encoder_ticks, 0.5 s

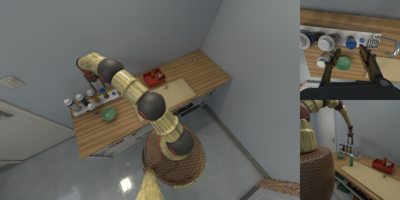R joints -21 50 18 53 0 58 -167, 754 283 232, 0 0 -100, 14 -99 0, 66. Torso joints 402. Base. Camera 39 164 1054, 41 -23 -88, -48 -88 1
1805,2622,2254,2657,2049,2703,149,66,402,0,0,2048

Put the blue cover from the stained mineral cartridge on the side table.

1811,2675,2259,2627,2044,2671,152,66,402,0,0,2048
